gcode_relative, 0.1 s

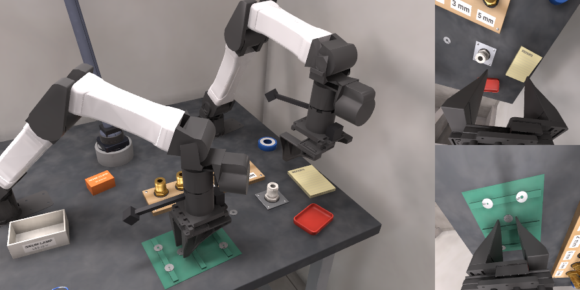R 403 -36 17, 1 0 -100, -99 13 -1, 32. L 397 294 113, -5 0 -100, 1 100 0, 75. Camera 860 -291 607, -67 50 -55, 61 80 -1

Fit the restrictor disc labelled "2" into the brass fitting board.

T1 G91 G1 X0.0 Y0.0 Z0.0 A0.0 B0.0 C0.0 S31.5
